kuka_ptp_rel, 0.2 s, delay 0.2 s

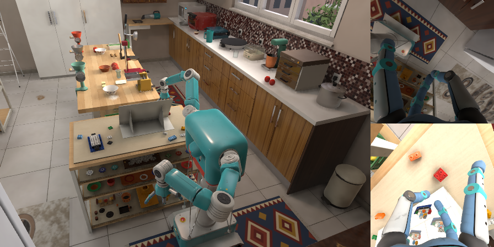R joints 57 137 -102 87 -50 61 34, 100 -766 119, 1 -1 -100, -9 100 -1, 16, tips 0 -15 123, 90 0 114, 0 14 123, -97 0 108. L joints 83 74 -59 114 -77 97 138, 422 273 199, 0 1 -100, 20 98 1, 0, tips 0 6 122, 87 0 116, 0 -5 122, -86 0 116. Torso joints 341. Base. Camera 642 1038 1202, -32 -77 -56, -93 36 4

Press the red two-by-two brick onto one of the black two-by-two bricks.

R: PTP_REL {A1 0.72, A2 -0.93, A3 -3.47, A4 -0.56, A5 1.41, A6 -2.34, A7 -2.92}
R: GRIP(16.0)
L: PTP_REL {A1 0.00, A2 0.03, A3 0.01, A4 0.05, A5 0.01, A6 -0.01, A7 0.02}
